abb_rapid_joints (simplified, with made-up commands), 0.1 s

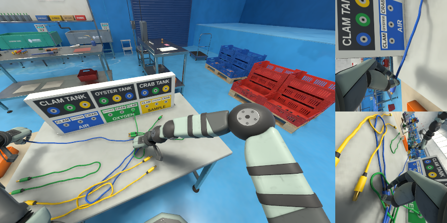R joints 116 -5 56 95 13 -2 -86, 434 182 839, 32 8 -94, -16 99 4, 10, tips 13 23 105, 13 55 105, 5 36 62, -8 34 55. L joints 151 40 -67 88 -38 3 -64, 362 719 912, 5 55 -83, -100 2 -5, 0, tips 14 -32 105, 13 -47 106, 6 -38 53, -9 -35 47. Torso joints 628. Base. Head 7 41. Camera 137 13 1369, 74 8 -66, 12 -99 0
T_ROB_R: MoveAbsJ [116.1,-5.2,55.9,94.8,12.9,-1.7,-86.4], v10, fine, tool0;
T_ROB_R: g_MoveTo 10.4;
T_ROB_R: Set_thumb [12.7,22.8,104.5];
T_ROB_R: Set_index [12.8,55.1,105.4];
T_ROB_R: Set_middle [4.9,36.5,62.4];
T_ROB_R: Set_ring [-8.4,33.7,55.3];
T_ROB_L: MoveAbsJ [151.4,39.7,-67.1,87.5,-37.6,3.0,-63.5], v10, fine, tool0;
T_ROB_L: g_MoveTo 0.0;
T_ROB_L: Set_thumb [13.7,-31.9,105.0];
T_ROB_L: Set_index [13.4,-46.5,106.1];
T_ROB_L: Set_middle [5.6,-38.0,52.7];
T_ROB_L: Set_ring [-8.7,-35.4,47.4];
Set_torso [628.4];
Set_base [0.0,0.0,0.0];
Set_head [6.6,41.4];

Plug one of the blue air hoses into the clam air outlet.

T_ROB_R: MoveAbsJ [115.8,-5.3,55.7,94.6,12.8,-1.7,-86.6], v20, fine, tool0;
T_ROB_R: g_MoveTo 9.9;
T_ROB_R: Set_thumb [12.3,23.1,104.3];
T_ROB_R: Set_index [12.4,55.8,104.8];
T_ROB_R: Set_middle [4.8,37.1,62.2];
T_ROB_R: Set_ring [-8.4,34.2,55.2];
T_ROB_L: g_MoveTo 0.1;
T_ROB_L: Set_thumb [15.9,-57.0,93.9];
T_ROB_L: Set_index [18.4,-21.8,94.0];
T_ROB_L: Set_middle [5.6,-37.4,52.9];
T_ROB_L: Set_ring [-8.6,-35.5,47.3];
Set_base [0.0,-0.1,0.0];
